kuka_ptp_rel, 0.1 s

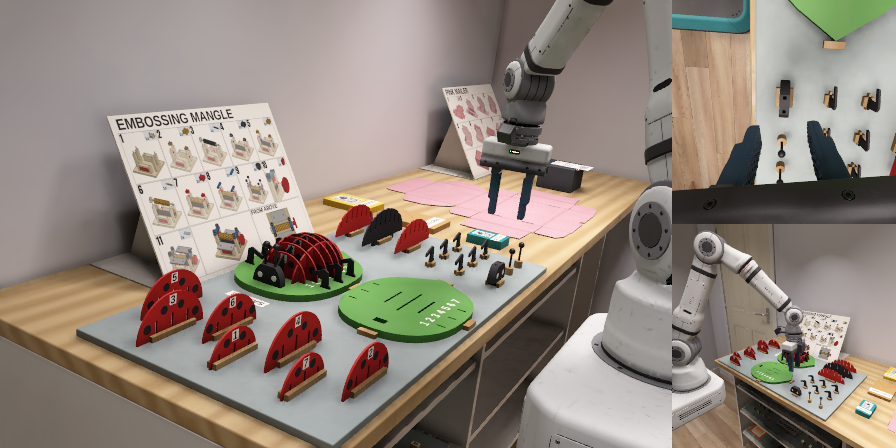R joints 44 20 117 0 43 37, 382 -316 156, 0 0 -100, 99 16 0, 40. Torso joints 540. Base. Camera -6 884 459, 50 -82 -28, -83 -54 10

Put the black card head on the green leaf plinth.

PTP_REL {A1 0.00, A2 1.56, A3 0.38, A4 -0.19, A5 -2.32, A6 1.71}
